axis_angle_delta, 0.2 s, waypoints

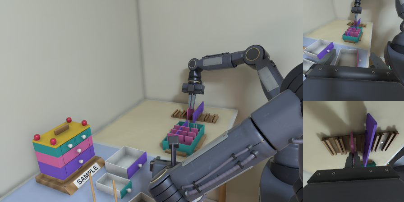R 514 -412 58, 4 43 -90, -100 10 0, 4. L 419 176 118, 18 -92 -36, -98 -17 -8, 110. Base. Camera 256 736 530, 36 -87 -34, -93 -37 -6

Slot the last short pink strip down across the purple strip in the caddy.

right position: 0.0 0.0 2.5; rotation: -0.84 -0.54 -0.03 0.1; gripper: 0.0
left position: 0.0 0.0 0.0; rotation: -0.45 -0.89 0.02 0.1
